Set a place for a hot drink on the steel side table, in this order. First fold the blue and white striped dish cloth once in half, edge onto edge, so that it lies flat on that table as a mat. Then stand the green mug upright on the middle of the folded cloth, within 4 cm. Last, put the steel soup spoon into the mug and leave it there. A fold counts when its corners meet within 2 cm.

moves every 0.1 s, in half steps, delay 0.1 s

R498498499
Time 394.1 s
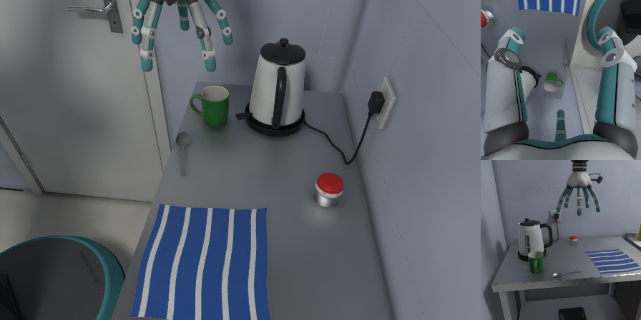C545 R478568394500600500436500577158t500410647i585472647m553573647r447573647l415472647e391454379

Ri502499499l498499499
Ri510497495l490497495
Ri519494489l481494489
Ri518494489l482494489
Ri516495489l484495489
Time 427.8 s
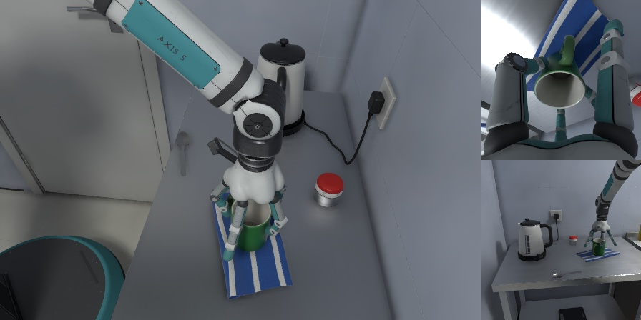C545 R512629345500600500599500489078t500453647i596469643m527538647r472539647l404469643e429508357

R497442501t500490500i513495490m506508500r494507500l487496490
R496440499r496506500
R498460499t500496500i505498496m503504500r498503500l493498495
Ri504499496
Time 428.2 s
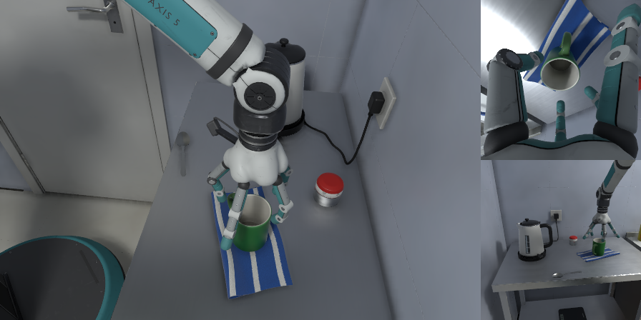C545 R512618345500600500599500489097t500444647i608465634m533545647r467546647l395466636e426501358

Ri504499496l496499497
Rl495498495
Ri507498494l495498495
hold
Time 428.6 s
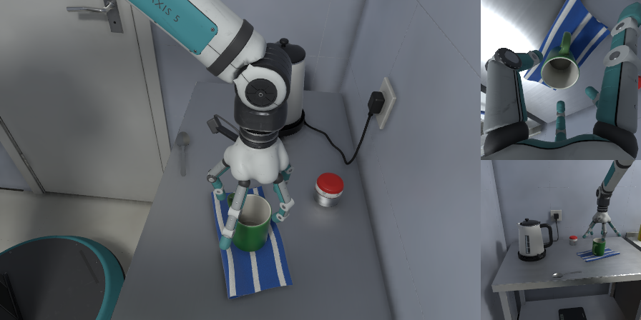C545 R512618345500600500599500489098t500443647i608465633m533546647r466546647l391465633e427501358

R496496500i504499496
R495496502i503499497
hold
Ri502499498
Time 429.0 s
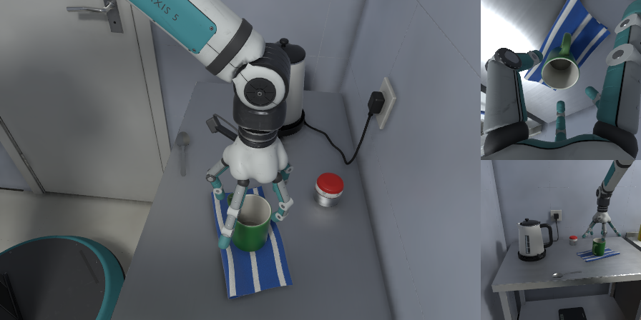C545 R512618345500600500599500489098t500443647i611464631m533546647r466546647l391464633e426500358

Ri503499497
hold
R487498512t500504500i502500498m498497500r502497500l496499496
R469496535501496498500t500507500m496494500r504494500
R452496557501492498500t500510500m494492500r506492500
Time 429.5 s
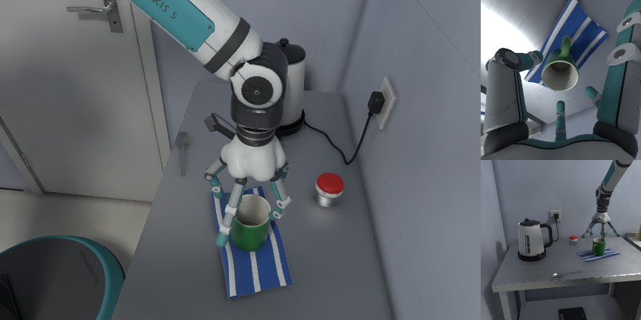C545 R509618348500600500599500490092t500446647i611464631m532544647r468544647l391465633e425497359

R440496571500490500500t500511499i502499498m493491498r507491499
R438496577500490500500t500511495m493490494r507491495
R438494577502490501500t500511491m493490491r507490491
R436496576501490503500t500511489m494491489r506491489
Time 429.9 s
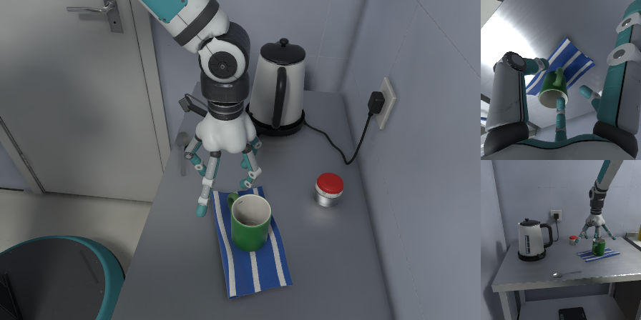C545 R496618365501600500600499498063t500460642i611464631m523532641r477532642l391465633e421485367

R436496576500490500500t500510491m494492492r506492491
R436496576500490500500t500510495m494492495r506492495
R436496576500488500500m494492498r506492498
R440506573502488501500t500504499r504494499
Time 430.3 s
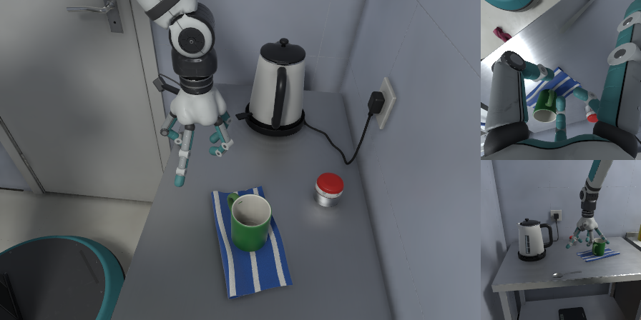C545 R482617382501600500600499506039t500473633i612464630m516522633r484522634l391465633e415477376

R443518570502488501500t500502499m497495499r504495499
R452534559500490500500t500503499
R465550542t500504500m499498500
R478558524t500504500m499499500r501499500
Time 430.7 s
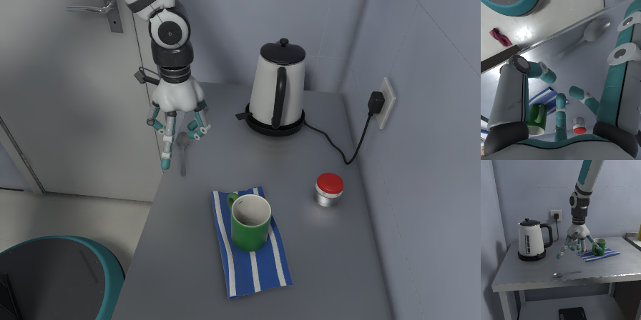C545 R472625395501600500599499513029t500476632i612464630m513517633r487518633l391465633e415478384

R490556509t500502499m499499499r501499499l497499497
R496542500502500501500t500503498i499500501m498497498r502497498l499500499
Rt500500501i501500499m499500500r500499500l496499496
R498500499t500501499i500500499m499499499r501498499l497499497
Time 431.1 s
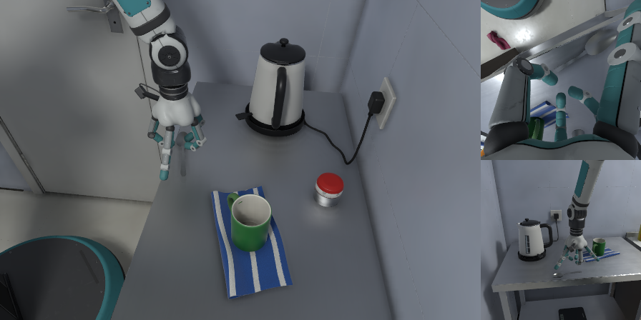C545 R471634397500600500599500513024t500479631i611464631m512516632r489516632l392465634e419484386

Rt500500501i502499498m501501501r499501501l498499498
Ri503499497m501501501l498499498
hold
R501498498
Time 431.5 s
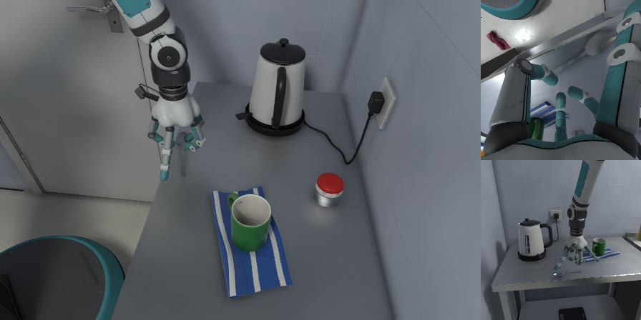C545 R470634397500600500599500513025t500479632i611464631m512517632r488517632l392465634e419484386

R503498499l496499496
R501500498
hold
hold
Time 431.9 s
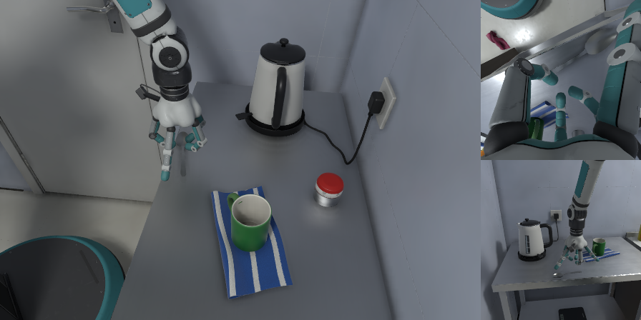C545 R471634397500600500599500513026t500479632i611464631m512517633r488517632l392465634e419484386

hold
R498514499
R498532499
R496540499
R496540499l496499497
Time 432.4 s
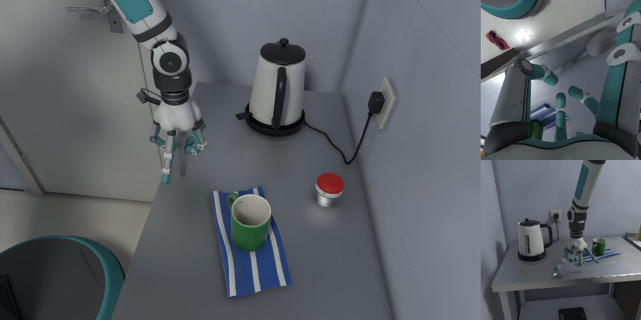C545 R471639397500600500599500513026t500479632i611464631m512517633r488517632l392465634e421489386

R496540499
R496536499
R498526499l497499497
R498520499
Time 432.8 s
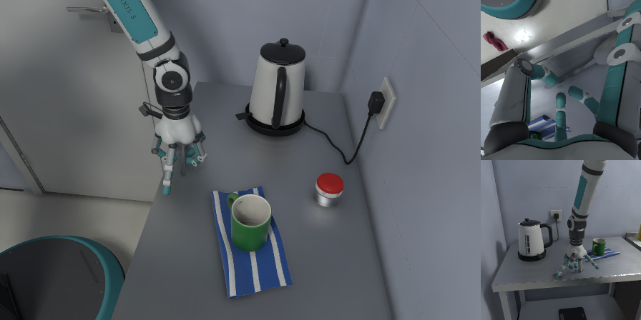C545 R471648396500600500599500513026t500479632i611464631m512517633r488517632l389464631e424495387

R498516499
R498514499
hold
hold
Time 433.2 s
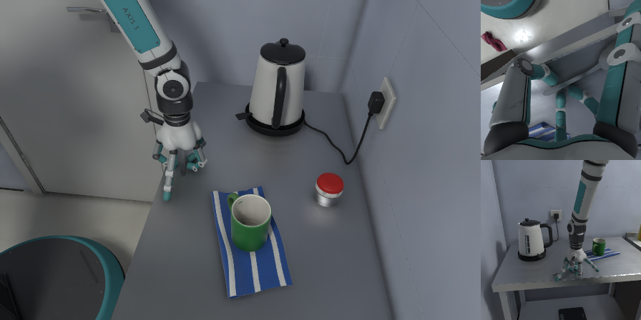C545 R471651396500600500599500513026t500479632i611464631m512517632r488517632l387464629e425498387

R498500499
hold
Rt500501500i501500498m499499500r501499500
Rt500505500m497496500r503496500
hold
Rt500504500m497496500
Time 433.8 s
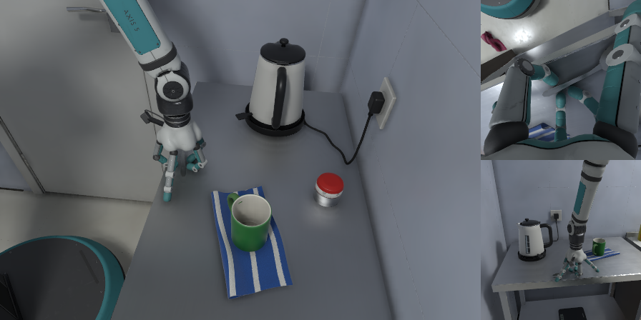C545 R471651396500600500599500513020t500482632i609465632m511515632r489515632l387464629e425498387

Rt500504500m497496500r503496500
Rt500504500m497496500
Rt500504500m497496500r503497500
Rt500500501m497496500r503496500
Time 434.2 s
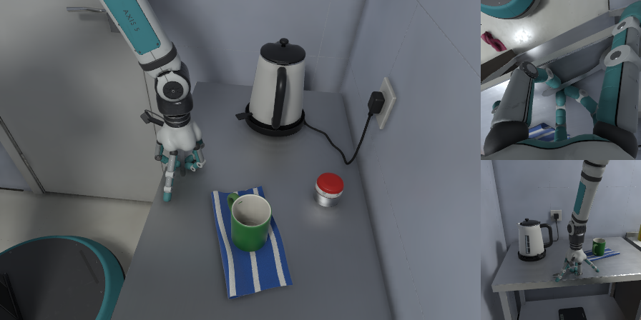C545 R471651396500600500599500513010t500487632i609465633m507510632r492511632l387464629e425498387

Rt500501499m500500499r500499499
Rt500503498i502499499m499498498r501498498l505501504
Rt500504497i498500501l506502505
Ri496501503l506502505
Ri494502505l506502505
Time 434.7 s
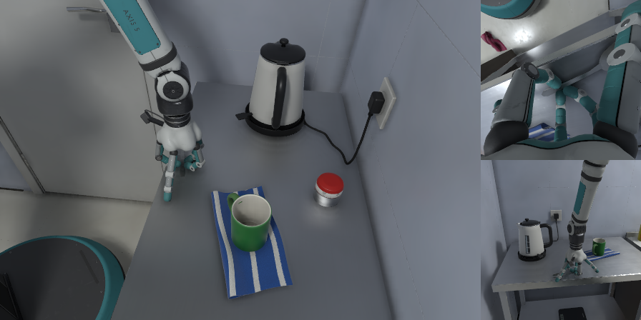C545 R471651396500600500599500513009t500488632i608465634m507510632r493510632l391465632e425498387

Ri494502505l506502505
Ri494502504l506502505
R498498499t500502499i497501502l506502505
R498492499l506502505
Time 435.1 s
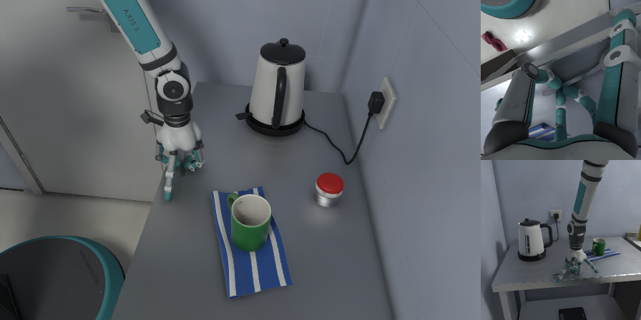C545 R470651396500600500599500513008t500488632i601467639m507510632r493510632l393465634e425498387

R500484500t500501500i499501501m499499499r501499499
R500480500i499500500l501500501
R498476499i501500499r501500500l497499498
R498472499i503499498l495498496
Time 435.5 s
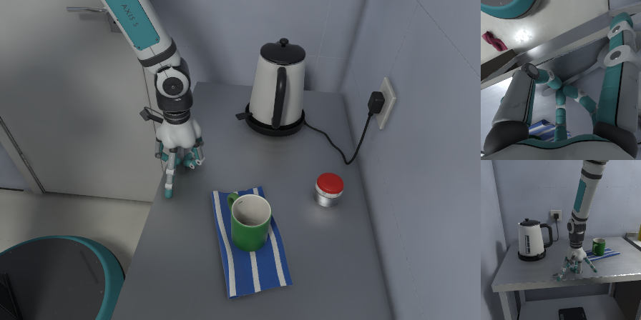C545 R471648396500600500599500513008t500488632i599468640m507509632r493510632l397467638e424494387

R498464499i504499497
R500444500498498499500i504499497l497499497
R498426499494496500500l498499498
R498414499490492498500i503499498m500499500l498499498
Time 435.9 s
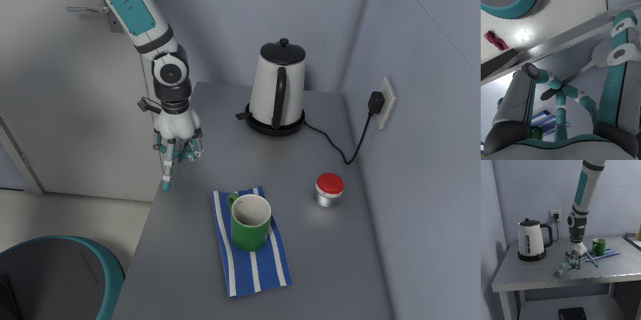C545 R471638396500600499599500514008t500488632i604467637m507509632r493510632l394465635e419485386

R501408498486490497500
R509408488482488497500i502499499
R516412476478488496500m499500500l496499497
R525422463475486493500t500500501i506498494r500499500l493498494
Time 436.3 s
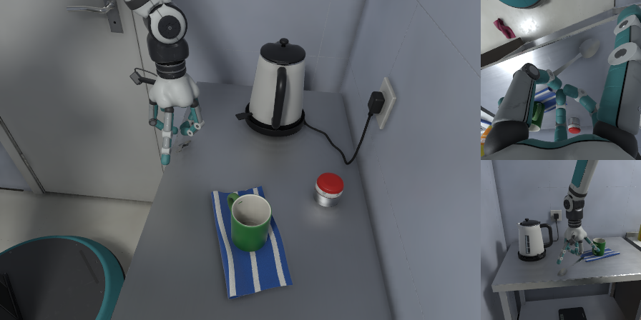C545 R472618394503599487598499522007t500489632i607465635m507509632r493510632l394465635e410473387

R534432451469484490500t500504501m497497500r502496500
R540438447468484488500r503496500
R542440446468484488500t500505500m497496500
R542442441468484488500t500504500m495495502r505496501
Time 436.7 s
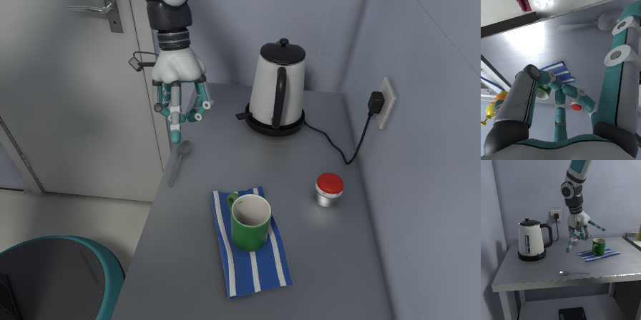C545 R480603383514593467594498534002t500492633i608465633m507507633r493507633l388464630e406468386

R539448444470486489500t500501499m498499498r502499498
R522470466483492494500t500502499i503499497m497499498r503498498l501500501
R506490490t500503498i502499498m497498497
R498498499498500499500l502501502
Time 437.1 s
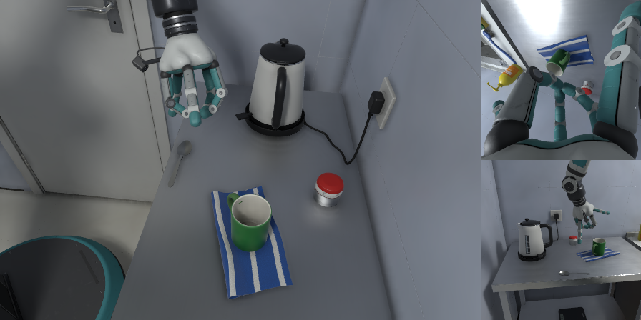C545 R487594373523586454591498542000t500493633i608465633m506506634r494506634l388463630e405466385

Rm496498498
Ri502500498
Ri503499497l501500501
R490512503506506500500t500499499m498500498r502500498
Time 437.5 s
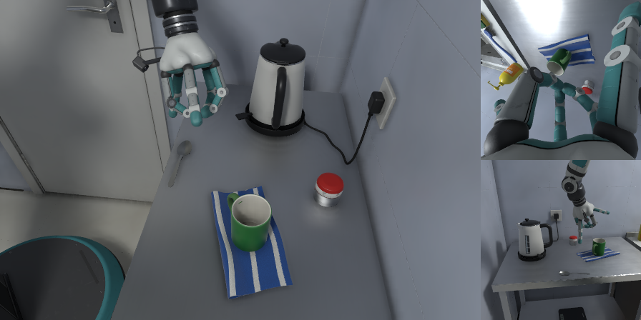C545 R487594374523586454591499542000t500494633i607465634m506506635r493506634l389464631e405466386

R481530510515514501500t500492500i506498494m502506498r498506499l499500499
R473548515520522503500t500488499i507498494m506510498r495510499l498499498
R468560518524526505500t500487500m506510499r494510500l497499497
R465566519526528504500i504499496r496507500
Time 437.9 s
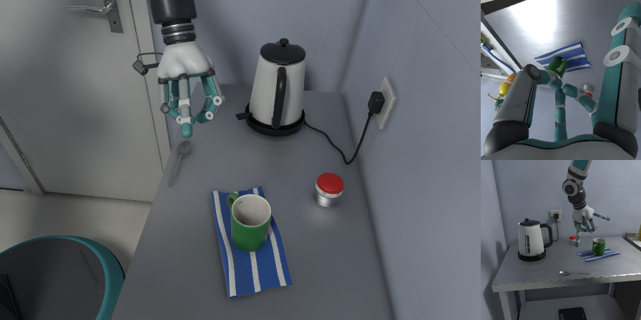C545 R483603377516591461595496530014t500485633i610464632m509512632r491512633l390464632e408469385

R464566521528528504500i502499497r498503500
R462564520528528504500i502499498
R462566520526528504500i504499496m500501500
R462566520526528504500i504499496
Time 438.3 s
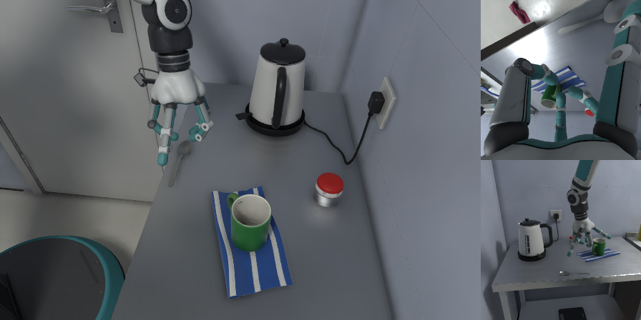C545 R475618382506597478600495507026t500479633i610464631m512516633r488517633l389464631e413475383

R464564521528528504500i502499498
R470556516525524503500i502499498
R474546511521520502500
R482526508513512501500i501500499
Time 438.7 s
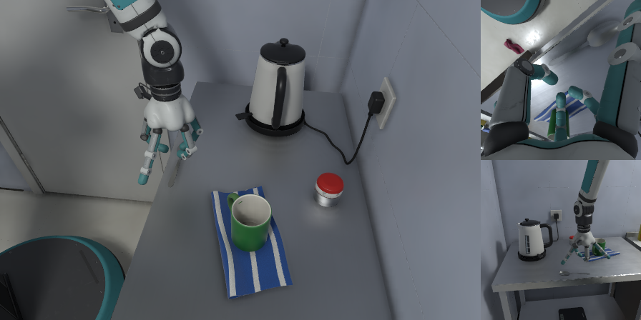C545 R468632386501600496599499486026t500479633i613463629m512517633r488517633l389464631e418481381

hold
hold
hold
hold
